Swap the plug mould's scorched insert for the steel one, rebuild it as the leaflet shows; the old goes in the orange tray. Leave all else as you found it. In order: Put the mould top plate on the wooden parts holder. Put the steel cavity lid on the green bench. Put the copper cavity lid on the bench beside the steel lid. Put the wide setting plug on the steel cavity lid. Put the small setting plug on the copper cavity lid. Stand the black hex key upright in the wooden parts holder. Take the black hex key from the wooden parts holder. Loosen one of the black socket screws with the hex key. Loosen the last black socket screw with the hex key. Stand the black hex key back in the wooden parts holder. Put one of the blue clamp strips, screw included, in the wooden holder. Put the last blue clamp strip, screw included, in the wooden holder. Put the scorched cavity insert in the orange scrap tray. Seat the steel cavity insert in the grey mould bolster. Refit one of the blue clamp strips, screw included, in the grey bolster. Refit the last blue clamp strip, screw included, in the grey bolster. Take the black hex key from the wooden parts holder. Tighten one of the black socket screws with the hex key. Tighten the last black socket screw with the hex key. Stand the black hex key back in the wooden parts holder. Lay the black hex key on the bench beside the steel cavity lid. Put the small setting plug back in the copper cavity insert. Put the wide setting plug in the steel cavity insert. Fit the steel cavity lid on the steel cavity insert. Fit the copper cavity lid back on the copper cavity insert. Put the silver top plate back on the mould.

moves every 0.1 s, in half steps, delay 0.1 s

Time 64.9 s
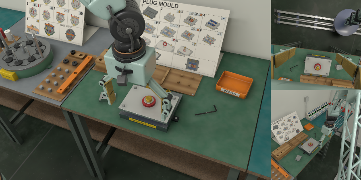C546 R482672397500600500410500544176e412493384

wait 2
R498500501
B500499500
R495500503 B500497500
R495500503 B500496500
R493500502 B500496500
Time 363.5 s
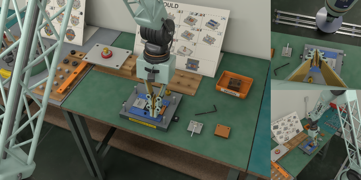C546 R497708424492598483409500541002e465522395

R500506500
R500512500
R498512499500504500500
R498506499500506500500
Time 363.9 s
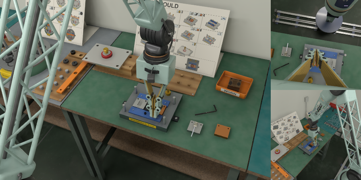C546 R497709424492598483409500541002e465522395

R500502500500508500500
R499504502500508500500
R500504500500502500500
R500502500500494500500
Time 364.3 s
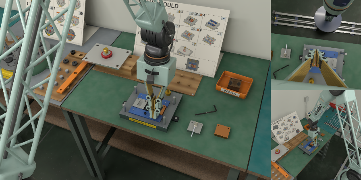C546 R497710424492598483411500546002e466523396

hold
R500502500
hold
R500502500500502500510
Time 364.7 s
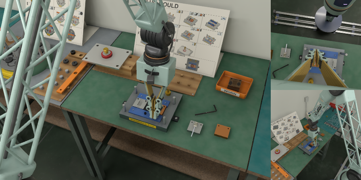C546 R497710424492598483410500544002e466523396

R500502500500502500506
hold
R500500500
hold
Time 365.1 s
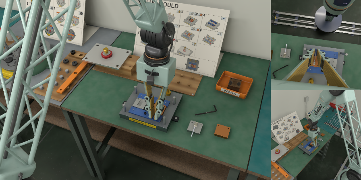C546 R497710424492598483410500544015e466523396

hold
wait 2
R502476499
R507450496500500500503
R530428481502500499500
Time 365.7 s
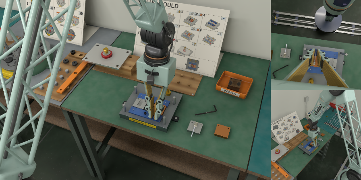C546 R497709424492598483410500544012e465522395

R557432466502500499504
R580452449502500499500
R592478444502500499500
R597502440502500499500
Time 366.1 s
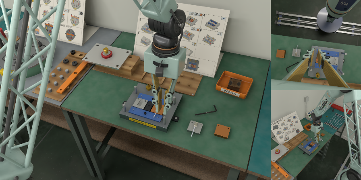C546 R507696418493599486410500544017e464516383

R597516440501500498503
R585544449501500496500
R567566458
R540570474500498494500
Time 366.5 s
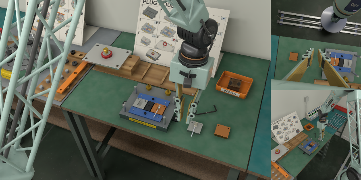C546 R525699407492599489410498544020e476519376

R519558491500498494500
R502534499
hold
hold
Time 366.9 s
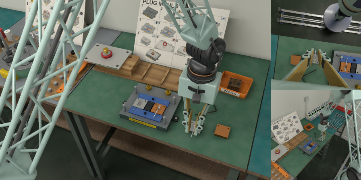C546 R531710403494599489410499544019e485525379

R501500498501500498500
hold
hold
hold
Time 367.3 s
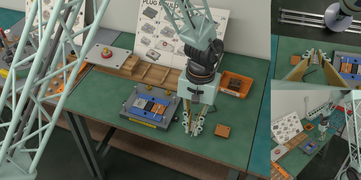C546 R531711403495599489410500544019e485525379

R500512500500500500496
R500524500500500500493
R500532500
R501526498
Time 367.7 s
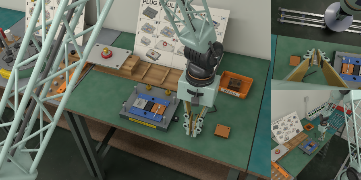C546 R531714403495599489410500544013e486527380

R501516498
R500508500
hold
R500500500500498500488
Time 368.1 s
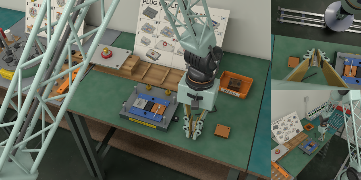C546 R531717403495599489410500544013e488529381

hold
R500498500500500500500
hold
hold
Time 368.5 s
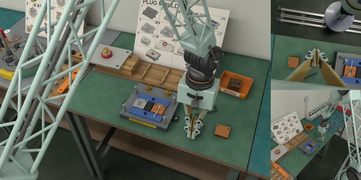C546 R531717403495599489410500543002e488529381

hold
hold
hold
R499478502
R495454505
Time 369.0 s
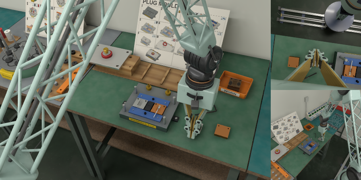C546 R531716403495599489410500543002e488529381

R475430514498500501500
R456428525495498503500
R431442539493498502500
R416464548495498505500
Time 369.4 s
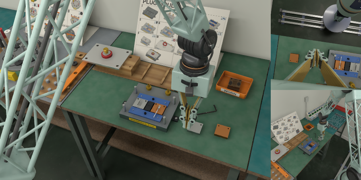C546 R525703407495599487410501543002e478521379

R409486554495500505500
R407496553496500505500
R407502553496498505500
R407502553498498506500
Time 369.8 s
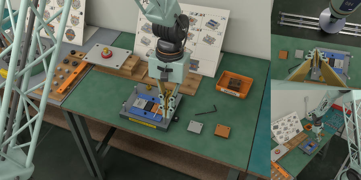C546 R506700417495598483409503542002e466518385

R406502555498500508500
R407504553498500508500
R412514550
R421526545498500506500
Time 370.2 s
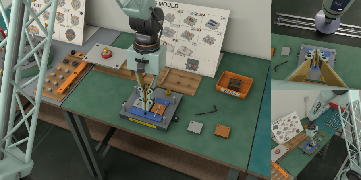C546 R488700428494598480409502541002e456517393

R446536529
R474540513500500506500
R493528502
R500512500501500502500
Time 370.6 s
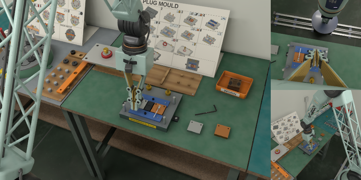C546 R478707433491597479409501541002e453521402

hold
hold
R498506499
R498510501
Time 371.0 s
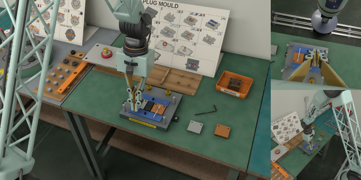C546 R478708433491597479409500541002e454522403

R499510502500504500500
R500506500500508500500
R500504500500510500500
R500504500500508500500
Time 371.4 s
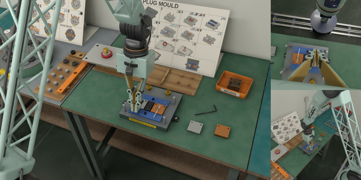C546 R478709433490597480410500544002e455523404

R500502500500500500500
R500502500500494500500
R500502500
R500504500
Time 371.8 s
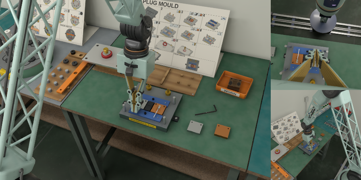C546 R478710433490597480410500544002e456523404

hold
R500500500500500500510
R500500500500500500506
R500500500
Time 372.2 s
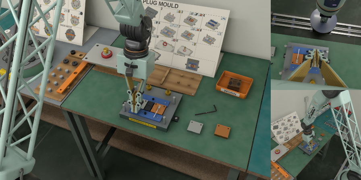C546 R478710433491597480410501544002e456523405

hold
hold
hold
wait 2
R502478499502500501503
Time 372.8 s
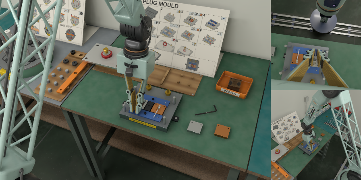C546 R478710433491597480410500544012e456523405

R511458497502500499509
R535446487505500497500
R562456478507500496509
R586472467507500496500
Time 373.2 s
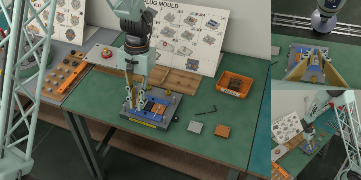C546 R481703433492598482410500544021e454519398

R595488464507500496508
R599500463507500496500
R600500461508500494507
R602500462508500492500
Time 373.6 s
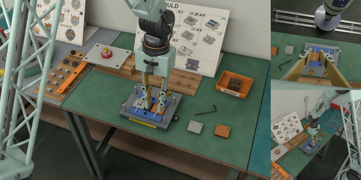C546 R499700426493599488410499544037e461517388

R601502463506500491507
R602504462506500491500
R597510464506500491507
R588528468508500492500
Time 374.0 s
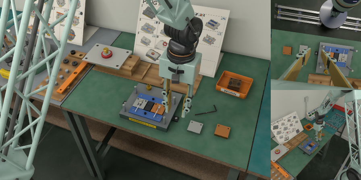C546 R520700418496600494410499544051e471518380

R571548474506500491500
R544556483504500493500
R519548493
R504528499501500496500
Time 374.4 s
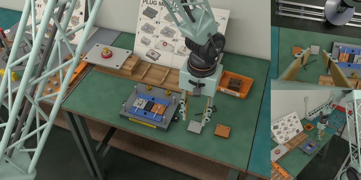C546 R535707412498600499410499544058e483523378

R500512500501500496500
hold
hold
hold
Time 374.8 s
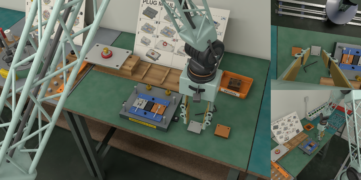C546 R535711412500600500410500544058e484525379

hold
R500516500
R500530500
R500540500
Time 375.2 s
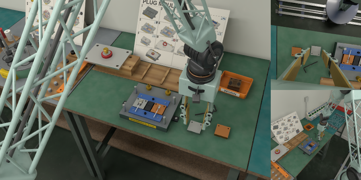C546 R535713412500600500410500544058e485525379

R500532500
R500520500
hold
hold
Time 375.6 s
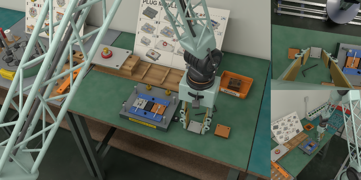C546 R535719412500600500410500544058e489530382

R502498501500500500480
hold
hold
hold
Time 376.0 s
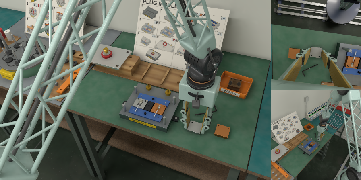C546 R535718412500600500410500544049e489529382

hold
hold
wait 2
R495476503
R485452508
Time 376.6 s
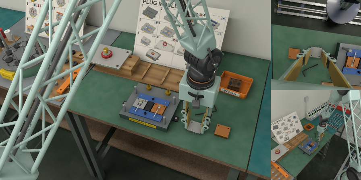C546 R535718412500600500410500544049e489529382

R456436523
R431444541
R409462554
R402478556
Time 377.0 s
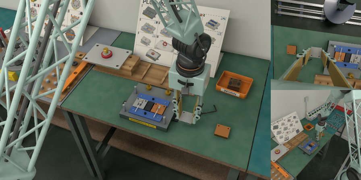C546 R525707418501600500410501544049e478522381

R399488557
R397488557
R399490557
R399490557
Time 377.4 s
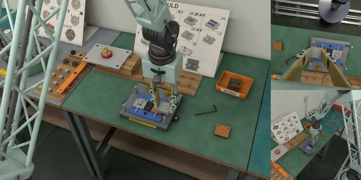C546 R504704430502600499410502544049e464517387

R402492556
R410498550
R436514536
R465524522
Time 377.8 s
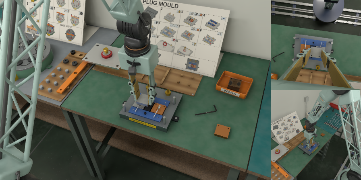C546 R485703441502600499410502544049e452515393

R487520509
R498508501
hold
hold
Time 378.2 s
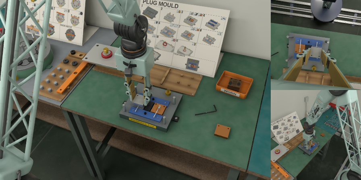C546 R483706442500600500410500544049e451517397

R500510500
R501520498
R500520500
hold
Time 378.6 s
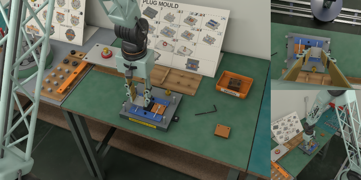C546 R483709442500600500410500544049e453518398

hold
R500500500500500500500
hold
R500500500
